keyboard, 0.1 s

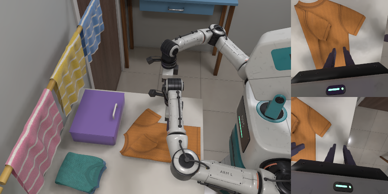R 101 965 915, 1 100 0, 12 0 99, 30. L 106 989 723, 0 100 3, 13 -3 99, 30. Base. Camera 1054, 0 74 67, 100 0 0

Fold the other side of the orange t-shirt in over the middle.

R> a11 f3 s6 L> d18 r1 w2
